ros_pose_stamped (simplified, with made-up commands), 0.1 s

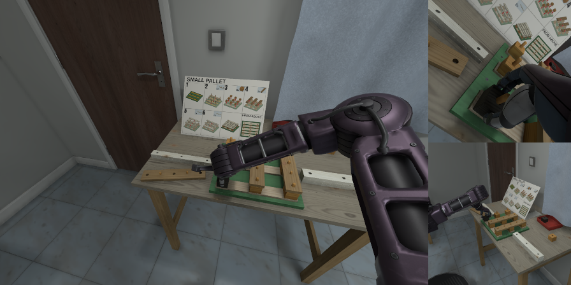R 511 -33 37, 0 1 -100, 98 -20 0, 38, tips 13 13 105, 20 63 106, 5 64 106, -8 34 56, -18 33 50. Base. Camera 138 -1 488, 79 0 -62, 0 -100 0
pose: {position: {x: 0.5112, y: -0.0327, z: 0.0369}, orientation: {x: -0.776, y: -0.631, z: -0.002, w: 0.002}}
gripper: {position: 0.0380}
thumb: {thumb_x: 0.0128, thumb_y: 0.0131, thumb_z: 0.1048}
index: {index_x: 0.0201, index_y: 0.0635, index_z: 0.1058}
middle: {middle_x: 0.0049, middle_y: 0.0639, middle_z: 0.1056}
ring: {ring_x: -0.0082, ring_y: 0.0339, ring_z: 0.0556}
little: {little_x: -0.0177, little_y: 0.0332, little_z: 0.0498}
base: {forward: 0.0000, left: 0.0000, turn_left: 0.000}

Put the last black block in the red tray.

pose: {position: {x: 0.5107, y: -0.0325, z: 0.0369}, orientation: {x: -0.775, y: -0.631, z: -0.002, w: 0.002}}
gripper: {position: 0.0215}
thumb: {thumb_x: 0.0138, thumb_y: 0.0241, thumb_z: 0.1028}
index: {index_x: 0.0191, index_y: 0.0575, index_z: 0.1048}
middle: {middle_x: 0.0049, middle_y: 0.0569, middle_z: 0.1036}
ring: {ring_x: -0.0082, ring_y: 0.0339, ring_z: 0.0536}
little: {little_x: -0.0177, little_y: 0.0332, little_z: 0.0488}
base: {forward: 0.0000, left: 0.0001, turn_left: 0.000}
